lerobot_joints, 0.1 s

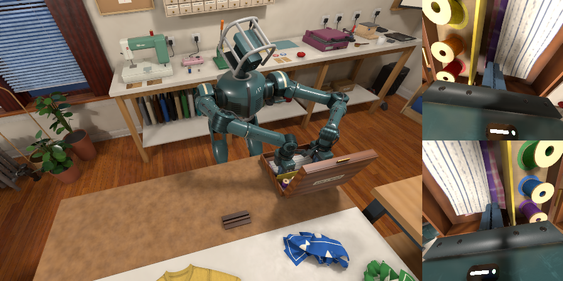R joints 105 -2 -114 75 -69 71 -20, 463 66 39, 0 0 -100, 100 2 0, 2. L joints 81 53 -83 102 85 -92 -40, 462 257 38, 0 1 -100, -100 -2 0, 2. Torso joints 243. Base. Camera 985 -367 864, -71 12 -69, 23 97 -6
{"right_j1.pos": 104.6, "right_j2.pos": -2.3, "right_j3.pos": -114.0, "right_j4.pos": 75.3, "right_j5.pos": -68.5, "right_j6.pos": 70.8, "right_j7.pos": -20.1, "right_grip.pos": 2, "left_j1.pos": 81.3, "left_j2.pos": 53.4, "left_j3.pos": -82.6, "left_j4.pos": 102.4, "left_j5.pos": 84.6, "left_j6.pos": -92.0, "left_j7.pos": -40.3, "left_grip.pos": 2, "t1.pos": 243.4, "forward.pos": 0.0, "left.pos": 0.0, "turn_left.pos": 0.0}

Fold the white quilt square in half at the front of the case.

{"right_j1.pos": 104.6, "right_j2.pos": -2.2, "right_j3.pos": -114.0, "right_j4.pos": 75.3, "right_j5.pos": -68.5, "right_j6.pos": 70.8, "right_j7.pos": -20.1, "right_grip.pos": 22, "left_j1.pos": 81.3, "left_j2.pos": 53.5, "left_j3.pos": -82.6, "left_j4.pos": 102.4, "left_j5.pos": 84.6, "left_j6.pos": -92.0, "left_j7.pos": -40.2, "left_grip.pos": 22, "t1.pos": 243.4, "forward.pos": 0.0, "left.pos": -0.1, "turn_left.pos": 0.0}
